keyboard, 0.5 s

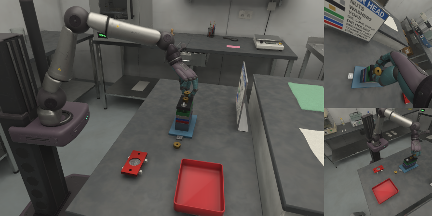R 115 428 903, 0 100 0, 79 0 -61, 20, tips 15 30 124, 24 65 125, 6 67 125, -10 42 56, -22 42 51. Base. Camera 573, 1 49 87, 100 -1 0

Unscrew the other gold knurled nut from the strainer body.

> a1 r1 s1 q12 x15 thumb 0 -2 0 index 0 0 1 middle 0 0 1
